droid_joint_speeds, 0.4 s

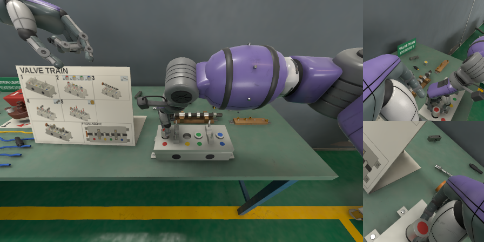R joints 128 23 -94 110 69 -71 73, 483 57 101, -15 4 -99, 93 35 -13, 14, tips 13 27 124, 15 66 125, 7 45 63, -10 43 56. L joints 107 52 -26 86 115 -104 19, 461 224 341, -41 -49 -77, -77 64 0, 25, tips 15 -19 125, 15 -75 125, 6 -43 74, -10 -40 66. Torso joints 367. Base. Head 0 42. Camera 188 0 413, 74 0 -67, 0 -100 0

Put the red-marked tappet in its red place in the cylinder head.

[-0.04, 0.02, 0.01, -0.03, 0.04, 0.05, -0.04, 1.00, 0.000, 0.000, 0.000, 0.000, 0.000, 0.000, 0.000, 0.000, 0.000, 0.000, 0.000, 0.000, 0.00, 0.00, 0.00, 0.00, 0.00, 0.00, 0.00, 0.74, 0.000, 0.000, 0.000, 0.000, 0.000, 0.000, 0.000, 0.000, 0.000, 0.000, 0.000, 0.000, 0.000, 0.000, 0.000, 0.000, 0.00, 0.00]
